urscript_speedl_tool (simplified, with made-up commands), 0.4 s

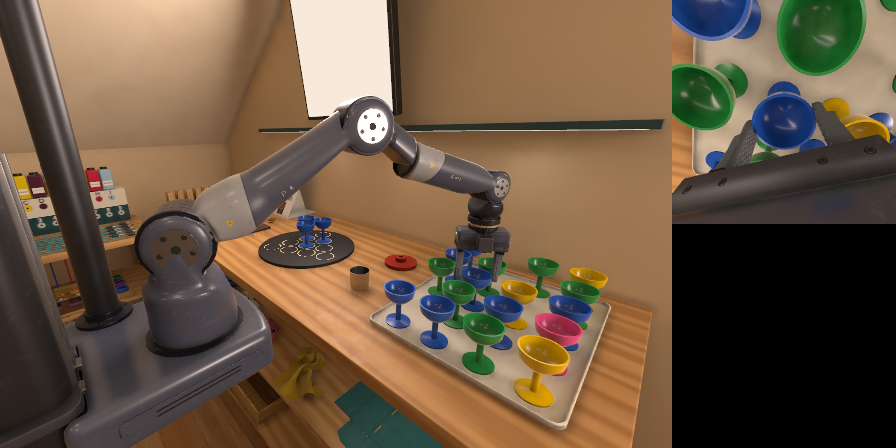R 341 352 673, 0 100 0, 98 0 -22, 70. Base. Camera 445, -1 30 95, 100 2 0

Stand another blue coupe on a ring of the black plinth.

speedl(in_tool([-0.002, 0.002, -0.114, 0.00, 0.00, 0.00]), a=5)
rq_move(105)
set_base([0.000, 0.000, 0.000])
